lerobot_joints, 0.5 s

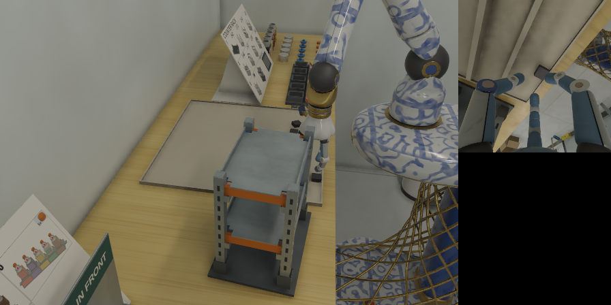R joints -3 29 39 129 -34 32 -112, 338 212 71, 0 0 -100, -100 -1 0, 39, tips 0 -28 147, 24 14 147, -24 14 147. Torso joints 588. Base. Camera 364 1221 749, 17 -82 -55, -98 -20 0
{"j1.pos": -3.4, "j2.pos": 28.9, "j3.pos": 38.7, "j4.pos": 129.0, "j5.pos": -34.1, "j6.pos": 32.2, "j7.pos": -112.3, "grip.pos": 28, "thumb_x.pos": 0.0, "thumb_y.pos": -28.0, "thumb_z.pos": 146.7, "index_x.pos": 24.2, "index_y.pos": 13.9, "index_z.pos": 146.6, "middle_x.pos": -23.7, "middle_y.pos": 13.5, "middle_z.pos": 146.7, "t1.pos": 588.3, "forward.pos": 0.0, "left.pos": 0.0, "turn_left.pos": 0.0}

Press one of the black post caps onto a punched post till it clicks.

{"j1.pos": -4.5, "j2.pos": 29.5, "j3.pos": 36.8, "j4.pos": 130.4, "j5.pos": -36.2, "j6.pos": 29.9, "j7.pos": -110.5, "grip.pos": 28, "thumb_x.pos": 0.0, "thumb_y.pos": -28.4, "thumb_z.pos": 146.9, "index_x.pos": 24.5, "index_y.pos": 14.0, "index_z.pos": 146.7, "middle_x.pos": -23.9, "middle_y.pos": 13.7, "middle_z.pos": 146.8, "t1.pos": 588.4, "forward.pos": 0.0, "left.pos": -0.2, "turn_left.pos": 0.0}
